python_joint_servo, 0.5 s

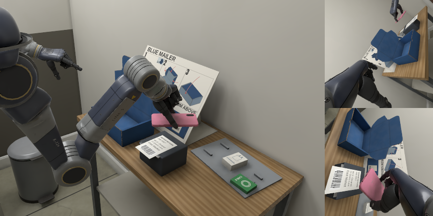R joints -10 26 24 115 13 -98 -72, 508 -228 981, 41 -32 -86, 61 79 -1, 41, tips 15 10 125, 14 86 125, 6 45 63, -10 42 56, -22 41 51. L joints 99 28 -57 104 83 -82 -74, 430 356 963, 52 -10 -85, -58 69 -44, 72, tips 15 12 123, 15 -105 124, 6 -43 75, -10 -40 66, -21 -39 60. Torso joints 590. Base. Camera -6 -762 1402, 58 67 -46, 76 -64 4
right.servo_j([-0.182, 0.454, 0.423, 2.001, 0.232, -1.708, -1.257])
right.gripper.move(0.041)
right.move_thumb(0.015, 0.010, 0.125)
right.move_index(0.014, 0.086, 0.125)
right.move_middle(0.006, 0.045, 0.063)
right.move_ring(-0.010, 0.042, 0.056)
right.move_little(-0.022, 0.041, 0.051)
left.servo_j([1.727, 0.484, -0.995, 1.821, 1.449, -1.433, -1.288])
left.gripper.move(0.072)
left.move_thumb(0.015, 0.012, 0.123)
left.move_index(0.015, -0.105, 0.124)
left.move_middle(0.006, -0.043, 0.075)
left.move_ring(-0.010, -0.040, 0.066)
left.move_little(-0.021, -0.039, 0.060)
torso.move(0.590)
base.move(0.000, 0.000, 0.000)

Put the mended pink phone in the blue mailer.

right.servo_j([-0.547, 0.461, 0.226, 2.031, -0.302, -1.677, -0.668])
right.gripper.move(0.025)
right.move_thumb(0.016, 0.047, 0.117)
right.move_index(0.018, 0.049, 0.118)
right.move_ring(-0.011, 0.042, 0.057)
right.move_little(-0.021, 0.041, 0.052)
left.servo_j([1.727, 0.484, -0.995, 1.820, 1.449, -1.432, -1.288])
left.move_index(0.015, -0.106, 0.124)
left.move_middle(0.006, -0.044, 0.075)
